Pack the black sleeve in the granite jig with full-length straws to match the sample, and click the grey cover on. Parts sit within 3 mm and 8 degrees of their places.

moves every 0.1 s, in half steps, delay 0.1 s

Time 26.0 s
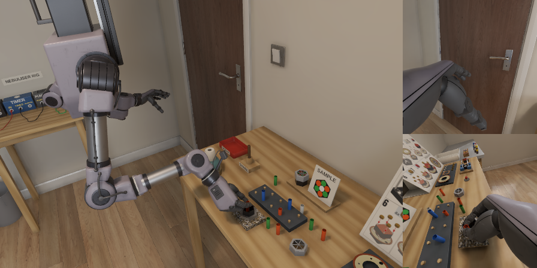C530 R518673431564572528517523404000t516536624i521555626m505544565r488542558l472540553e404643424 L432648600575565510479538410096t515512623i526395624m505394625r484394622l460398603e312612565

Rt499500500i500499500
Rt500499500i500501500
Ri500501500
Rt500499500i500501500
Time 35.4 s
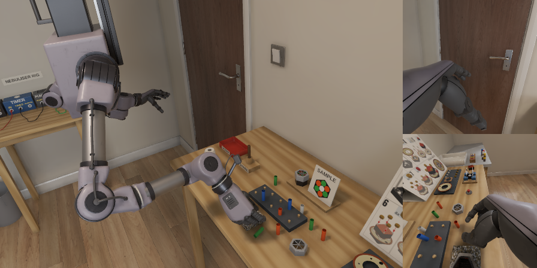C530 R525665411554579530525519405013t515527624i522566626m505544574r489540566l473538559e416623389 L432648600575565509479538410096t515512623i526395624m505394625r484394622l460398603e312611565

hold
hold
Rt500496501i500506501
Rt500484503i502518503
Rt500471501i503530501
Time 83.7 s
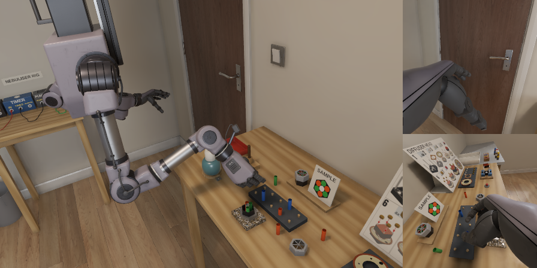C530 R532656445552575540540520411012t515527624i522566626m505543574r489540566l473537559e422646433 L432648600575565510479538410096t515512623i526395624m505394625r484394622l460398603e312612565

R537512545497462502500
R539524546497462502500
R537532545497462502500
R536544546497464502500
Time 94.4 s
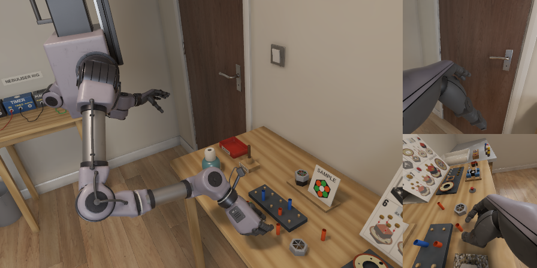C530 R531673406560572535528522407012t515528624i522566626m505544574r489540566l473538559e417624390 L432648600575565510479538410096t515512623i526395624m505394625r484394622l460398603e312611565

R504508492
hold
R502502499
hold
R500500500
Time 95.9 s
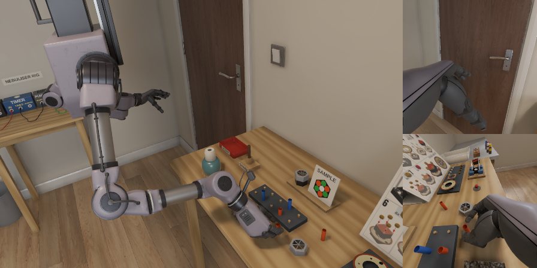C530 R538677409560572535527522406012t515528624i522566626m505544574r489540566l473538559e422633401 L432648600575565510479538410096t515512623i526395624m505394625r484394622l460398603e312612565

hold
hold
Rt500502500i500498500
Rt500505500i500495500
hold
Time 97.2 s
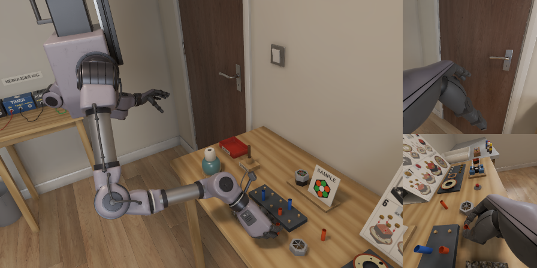C530 R538678409561572534527522406001t515534624i521556625m505544573r489540565l473538558e422633401 L432648600575565510479538410096t515512623i526395624m505394625r484394622l460398603e312612565

Rm500500497r500500497
Rm500500497r500500497l500500498
Rm500500497r500500497l500500498
hold
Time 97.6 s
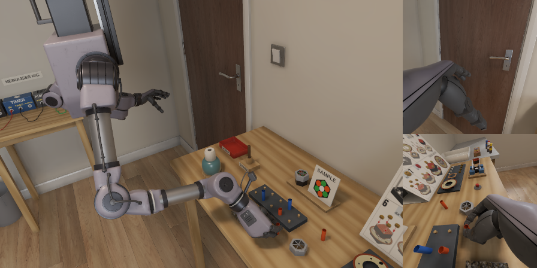C530 R538678409561572534527522406000t515535624i521555626m505544569r489540561l473538556e422633401 L432648600575565510479538410096t515512623i526395624m505394625r484394622l460398603e312612565

R500500500m500500497r500501498l500501498
R498494501
R494488502500502500500
R479476508500506500500
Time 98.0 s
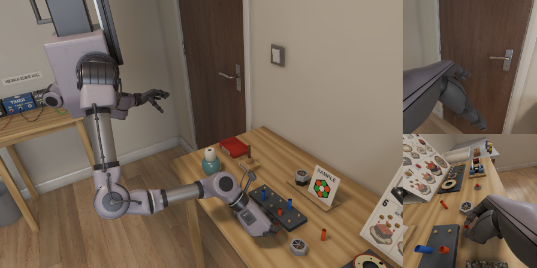C530 R538677409561572534526522406000t515535624i521555626m505544565r488541558l473539553e421633401 L432648600575565510479538410096t515512623i526395624m505394625r484394622l460398603e312612565

R461464514500512500500
R438458523501520502500
R421456530501524502500
R416456534503526500500
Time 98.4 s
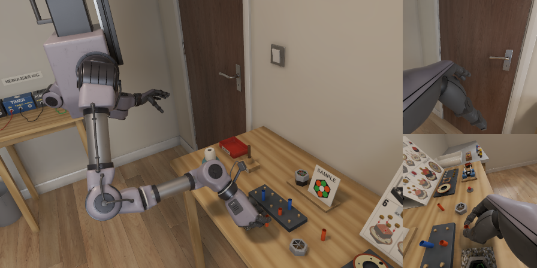C530 R526668413564572526514522404000t515536624i521555626m505544565r488541558l473539553e414632400 L432648600575565510479538410096t515512623i526395624m505394625r484394622l460398603e312612565

R422458532503524500500
R440468524501518502500
R462480515500512500500
R479490508500506500500
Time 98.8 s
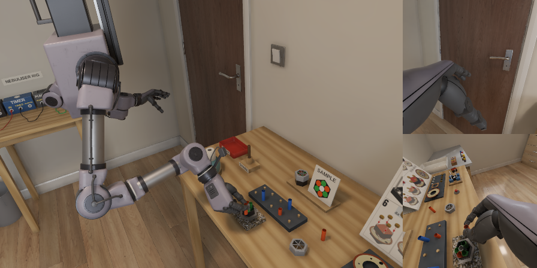C530 R513661418567572518501523403000t515536624i521555626m505544565r488541558l473539553e405636407 L432648600575565510479538410096t515512623i526395624m505394625r484394622l460398603e312612565

R491494504
R497498502
hold
hold
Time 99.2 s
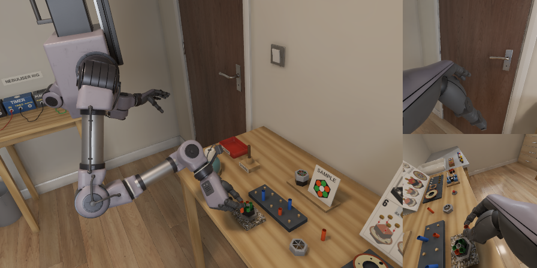C530 R512661418567572517500524403000t515536624i521555626m505544565r488541558l473539553e404636408 L432648600575565510479538410096t515512623i526395624m505394625r484394622l460398603e312612565

hold
hold
R503500510
R505500521
R506504532
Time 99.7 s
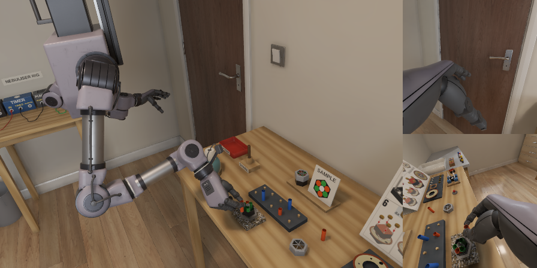C530 R512661420567572518500524403000t515536624i521555626m505544565r488541558l473539553e404638412 L432648599575565510479538410096t515512623i526395624m505394625r484394622l460398603e312612565

R507508534
R506514525
R505516514
R506516505
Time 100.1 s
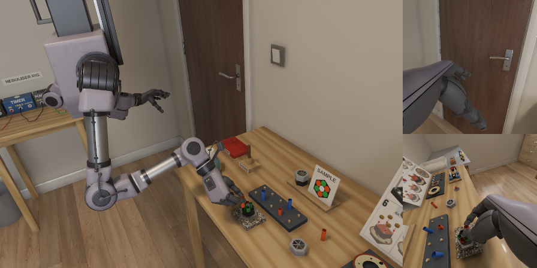C530 R514663426567572518500524403000t515536624i521555626m505544565r488541558l473539553e405642423 L432648600575565510479538410096t515512623i526395624m505394625r484394622l460398603e312612565

R507512503
R508508504
R507508503
R503512500
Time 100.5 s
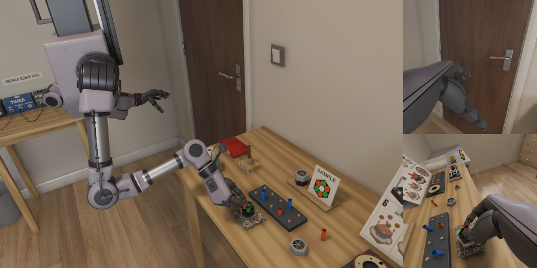C530 R515665427567572518500524403000t515536624i521555626m505544565r488541558l473539553e405643424 L432648600575565510479538410096t515512623i526395624m505394625r484394622l460398603e312612565

R500514500
R497516500
R497516500
R499512498
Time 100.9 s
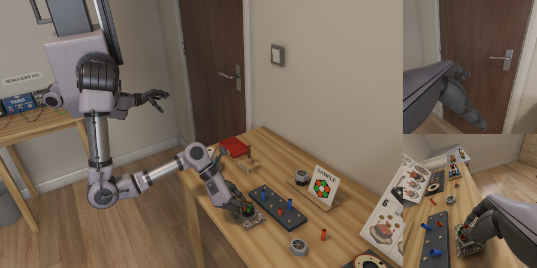C530 R515669426567572518500524403000t515536624i521555626m505544565r488541558l473539553e404643425 L432648600575565510479538410096t515512623i526395624m505394625r484394622l460398603e312612565

R500506500
R500502500
hold
hold
Rt501503499i500497499
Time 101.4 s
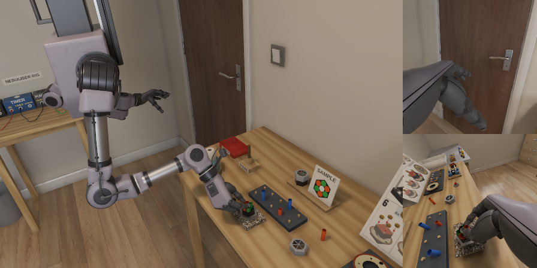C530 R515669426567572518500524403000t515536624i521555626m505544565r488541558l473539553e404643425 L432648600575565510479538410096t515512623i526395624m505394625r484394622l460398603e312612565

Rt500499500i500499500
Ri500501500
hold
Rt500499500i500501500
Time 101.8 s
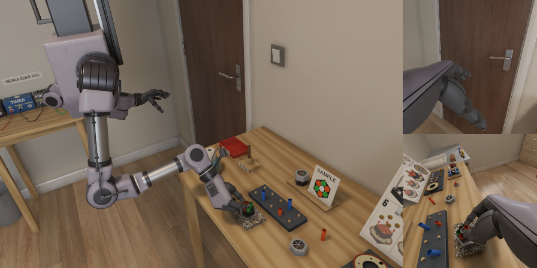C530 R515669426567572518500524403001t515534624i521556626m505544565r488541558l473539553e404643425 L432648600575565510479538410096t515512623i526395624m505394625r484394622l460398603e312612565

Ri500501500
Rt500495500i500505500
Ri500506500m500500504r500499504l500499503
Rt500497500m500500506r500499505l500499504
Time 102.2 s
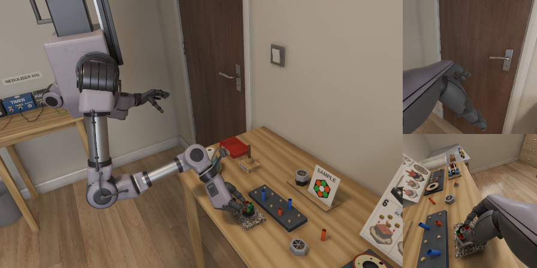C530 R515669426567572518500524403007t514530624i522561626m505544566r488541559l473538554e404643425 L432648600575565510479538410096t515512623i526395624m505394625r484394622l460398603e312612565

Rt501500500i500502500m500500506r500499506l500499505
Rm500500505
Rr500500503l500500502
Rt500501500
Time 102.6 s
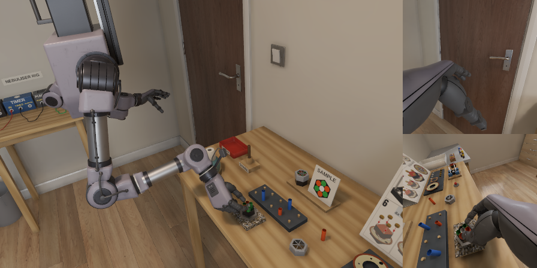C530 R515669426567572518500524403008t515530624i522563626m505543574r489540566l473537559e404643425 L432648600575565510479538410096t515512623i526395624m505394625r484394622l460398603e312612565

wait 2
R500494500
R503486498
R513480491500496500500
R526480481500492500500t500498500i500502500
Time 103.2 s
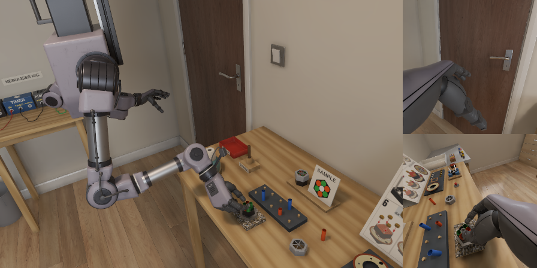C530 R515668426567572518500524403007t515531624i522563626m505543574r489540566l473537559e406643423 L432648600575565510479538410096t515512623i526395624m505394625r484394622l460398603e312612565

R547488466500486500500t500497500i500503500
R567500453500482500500
R579508445499478498500
R582512443499476498500
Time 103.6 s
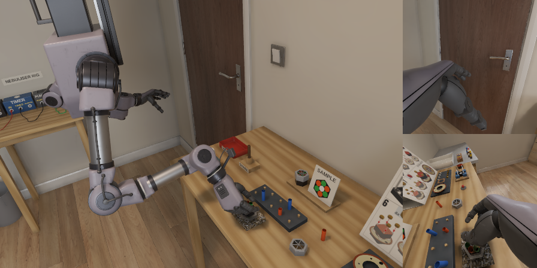C530 R527666419565572525511524403011t515528624i522565626m505543574r489540566l473537559e416636406 L432648600575565509479538410096t515512623i526395624m505394625r484394622l460398603e312611565

R582514443498476501500
R584512442498476501500
R585512440499476498500
R585514440499476498500
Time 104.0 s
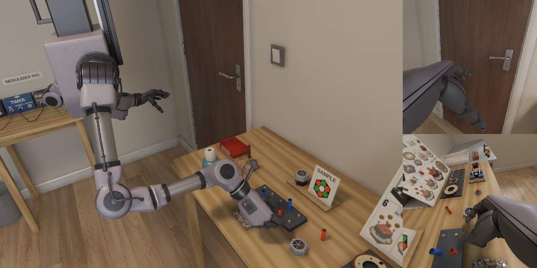C530 R544669407559572536528523407012t515528624i522566626m505543574r489540566l473537559e429628396 L432648600575565509479538410096t515512623i526395624m505394625r484394622l460398603e312611565

R580514444499476498500
R572514450500478500500
R555510463500484500500
R535506477499490498500
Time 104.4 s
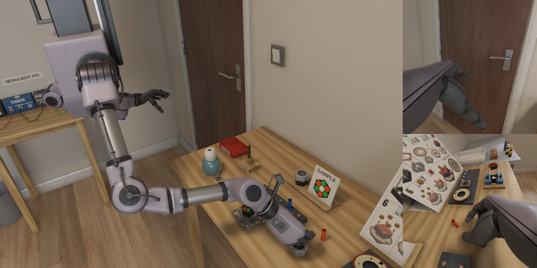C530 R560672396553572545543523413012t515528624i522566626m505543574r489540566l473537559e442625397 L432648600575565509479538410096t515512623i526395624m505394625r484394622l460398603e312611565

R519506489
R508504494
hold
hold
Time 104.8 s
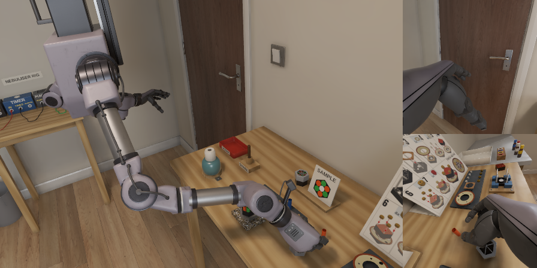C530 R563672394552572546546522414012t515528624i522566626m505543574r489540566l473537559e444625398 L432648600575565510479538410096t515512623i526395624m505394625r484394622l460398603e312612565

R501502502
hold
R500500500
hold
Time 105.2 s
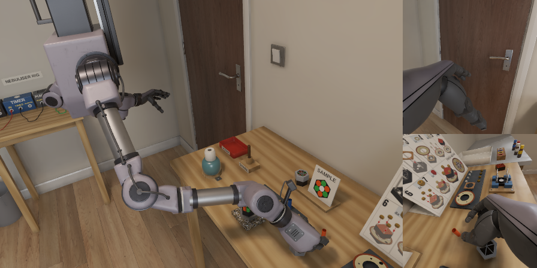C530 R564672394552572546546522414012t515528624i522566626m505543574r489540566l473537559e445625399 L432648600575565510479538410096t515512623i526395624m505394625r484394622l460398603e312612565

hold
hold
R506504505
R514508512
R524514522
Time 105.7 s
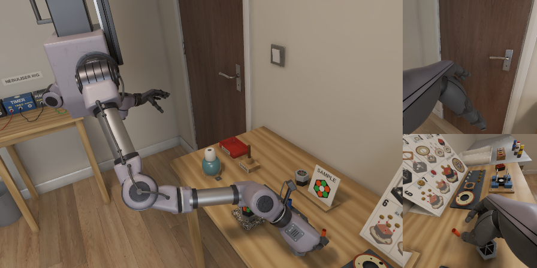C530 R564673394552572546546522414012t515528624i522566626m505543574r489540566l473537559e446626401 L432648599575565510479538410096t515512623i526395624m505394625r484394622l460398603e312612565

R529516526
R526518526
R519518519
R510514510
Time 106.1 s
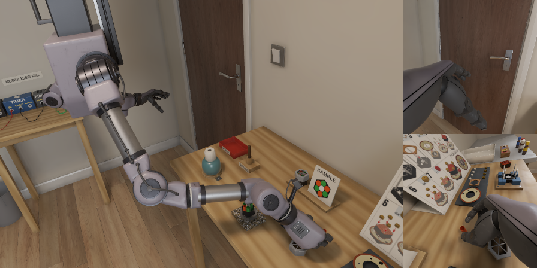C530 R570676399552572546546522414012t515528624i522566626m505543574r489540566l473537559e451629409 L432648600575565510479538410096t515512623i526395624m505394625r484394622l460398603e312612565

R506508505
hold
hold
hold
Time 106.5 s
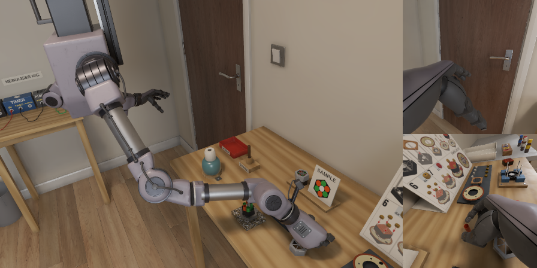C530 R571678400552572546546522414012t515528624i522566626m505543574r489540566l473537559e452629410 L432648600575565510479538410096t515512623i526395624m505394625r484394622l460398603e312612565

Rt500504500i500496500
Rt500505500i500494500
Rt500505500i500494500
Rt500504500i500494500
Rt500504500i500494500
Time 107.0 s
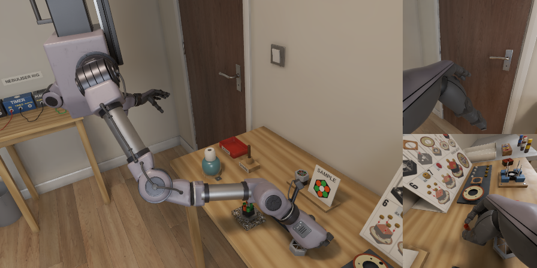C530 R571678400552572546546522414004t515533624i522560626m505543574r489540566l473537559e452629410 L432648600575565510479538410096t515512623i526395624m505394625r484394622l460398603e312612565

Rt500504500i500494500
Rt500502499i500496498
Rt501506498i500493497m500500498r500500498l500500499
Rm500500497r500500497l500500497
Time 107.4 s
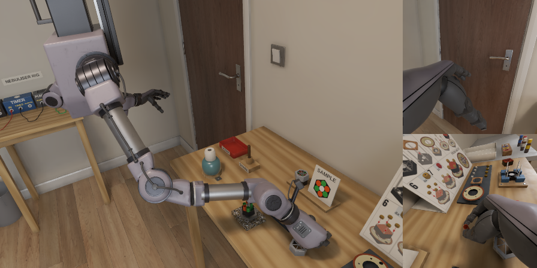C530 R571678400552572546546522414001t515534624i521556626m505543574r489540566l473537559e452629410 L432648600575565510479538410096t515512623i526395624m505394625r484394622l460398603e312612565

Rt501507498i499493498m500500497r500500497
Rm500500497r500500497l500500497
Rm500500497r500500497l500500498
Rm500500497r500500497l500501498
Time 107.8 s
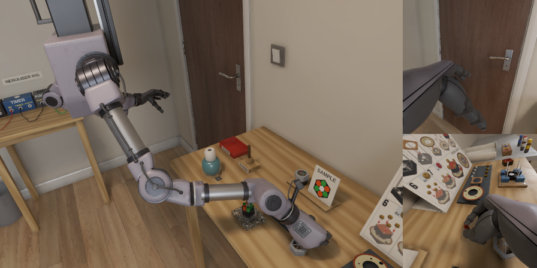C530 R571678400552572546546522414000t514535624i521555626m505544570r489540562l473537556e452629410 L432648600575565510479538410096t515512623i526395624m505394625r484394622l460398603e312612565

R500498500
R497492500m500500497r500501498l500501498
R482484503500504500500
R463476510500510500500
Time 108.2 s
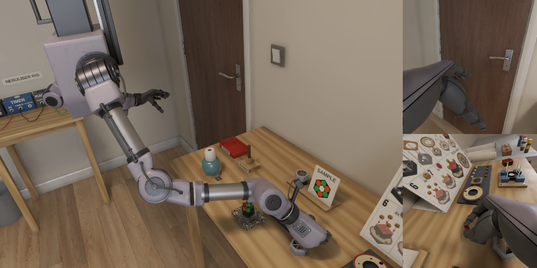C530 R570677400552572546546522414000t514535624i521555626m505544566r488541559l473539553e451629409 L432648600575565510479538410096t515512623i526395624m505394625r484394622l460398603e312612565

R436472517500516500500
R413472524501522502500
R401474527501526502500
R395472529500528500500
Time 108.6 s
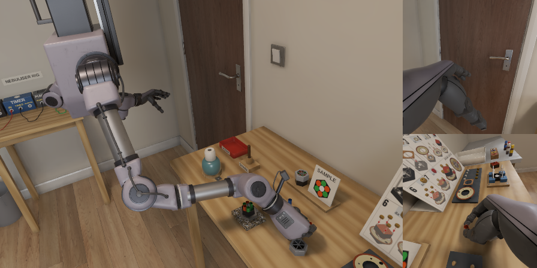C530 R556671404558572539533522408000t514535624i521555626m505544565r488541559l473539553e435631401 L432648600575565509479538410096t515512623i526395624m505394625r484394622l460398603e312612565

R395472529502526499500
R395472529503526500500
R397474528501526502500
R400476529501526502500
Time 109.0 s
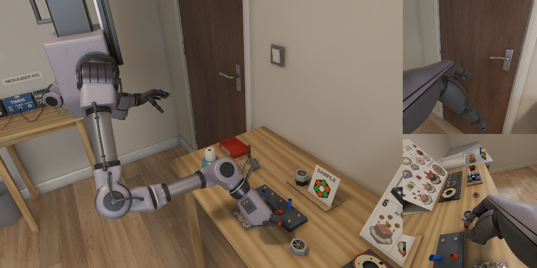C530 R534665409565572527515523404000t514535624i521555626m505544565r488541559l473539553e419630398 L432648599575565509479538410096t515512623i526395624m505394625r484394622l460398603e312612565

R418480523501522502500
R443486517500516500500
R467492509500508500500
R482498506
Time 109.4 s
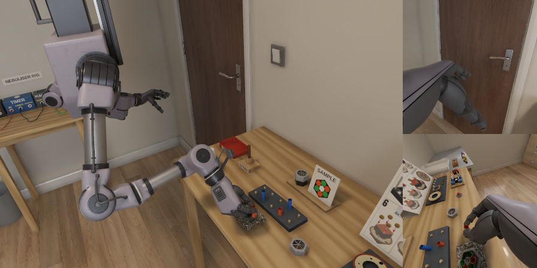C530 R519661413568572517501523403000t514535624i521555626m505544565r488541559l473539553e410633401 L432648600575565510479538410096t515512623i526395624m505394625r484394622l460398603e312612565

R492498503
hold
R500500500
hold
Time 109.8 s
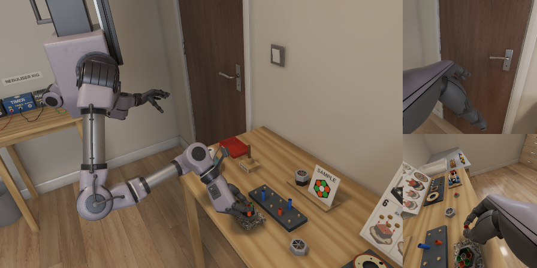C530 R517661414568572517500523403000t514535624i521555626m505544565r488541559l473539553e409633401 L432648600575565510479538410096t515512623i526395624m505394625r484394622l460398603e312612565

hold
hold
R504500509
R507502520t503506499m500501500r500501499l500501500
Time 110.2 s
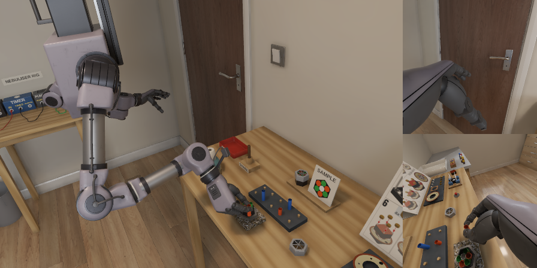C530 R517661414567572517501523403000t514535624i521555626m505544565r488541559l473539553e409633403 L432648599575565509479538410096t515512623i526395624m505394625r484394622l460398603e312612565

R513504535
R517504547
R519504546
R514506537
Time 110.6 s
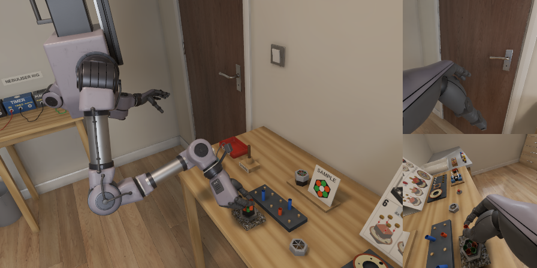C530 R520661423567572517500523403000t516535624i521555626m505544565r488542558l472540553e412642418 L432648600575565510479538410096t515512623i526395624m505394625r484394622l460398603e312612565

R507512520502500499500
R500516510
R494516505
R492512503
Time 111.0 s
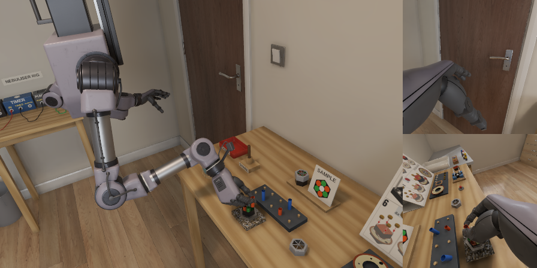C530 R521664426568571518500524403000t516535624i521555626m505544565r488542558l472540553e411644424 L432648600575565510479538410096t515512623i526395624m505394625r484394622l460398603e312612565

R495510504t500506498
R497510502
R498512501
R500514500
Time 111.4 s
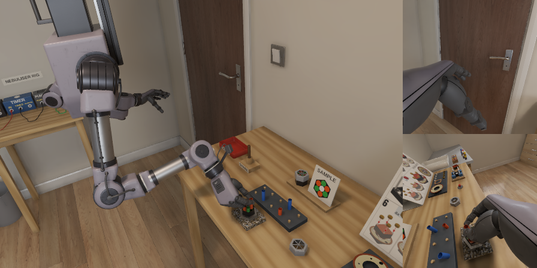C530 R520667426568571518501524403000t514536624i521555626m505544565r488542558l472540553e410644425 L432648600575565510479538410096t515512623i526395624m505394625r484394622l460398603e312612565

R502514499
R502514499
R500510500
R500506500
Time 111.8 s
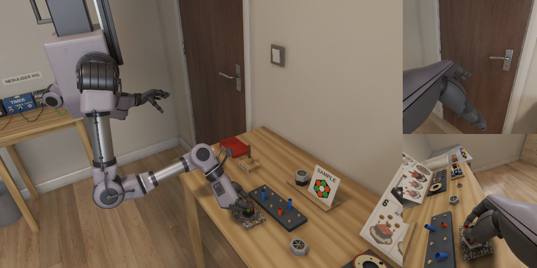C530 R520669426568571518501524403000t514536624i521555626m505544565r488542558l472540553e409644425 L432648600575565510479538410096t515512623i526395624m505394625r484394622l460398603e312612565

hold
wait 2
Rt501503499i500497499
Rt500499500i500499500
Ri500501500
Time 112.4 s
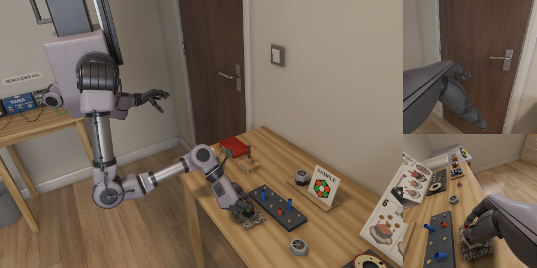C530 R520670426568571518501524403000t514535624i521555626m505544565r488542558l472540553e409644425 L432648600575565510479538410096t515512623i526395624m505394625r484394622l460398603e312612565

hold
Rt500499500i500501500
Ri500501500
Rt500495500i500505500
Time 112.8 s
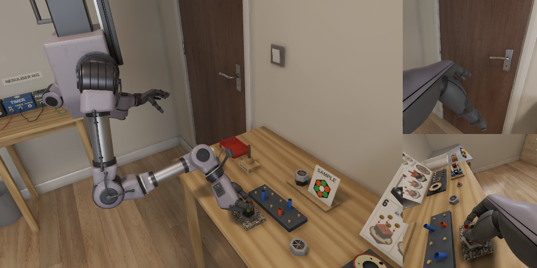C530 R520670426568571518501524403002t514534624i521557626m505544565r488542558l472540553e409644425 L432648600575565510479538410096t515512623i526395624m505394625r484394622l460398603e312612565

Rt501495500i501506499m500499504r500499504l500499503
Rm500500506r500499505l500499504
Rt500499500i500502500m500500506r500499505l500498505
Rt500501500m500500505r500499504
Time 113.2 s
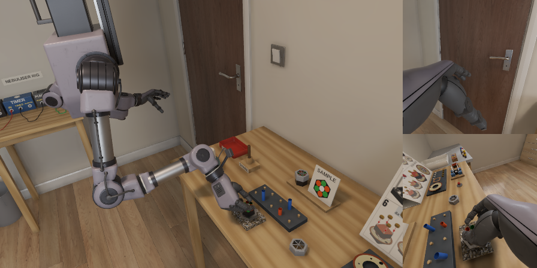C530 R520670426568571518501524403009t515529624i522562625m505544570r489541562l473539556e409644425 L432648600575565510479538410096t515512623i526395624m505394625r484394622l460398603e312612565

Rr500499503l500499502
Rl500500501
Rr500500501l500500501
Rr500500501
R500496500
R500490500
